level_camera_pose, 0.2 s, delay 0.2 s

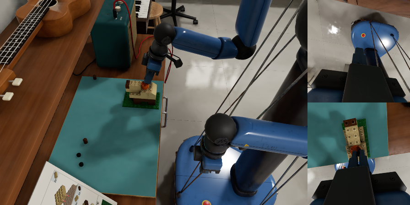R -16 678 712, -26 97 2, 8 0 100, 8. L 168 703 332, 0 100 0, 7 0 100, 0. Base. Camera 1510, 1 76 65, 100 -1 0
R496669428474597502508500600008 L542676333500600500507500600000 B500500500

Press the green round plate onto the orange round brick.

R496671428474597502508500600000
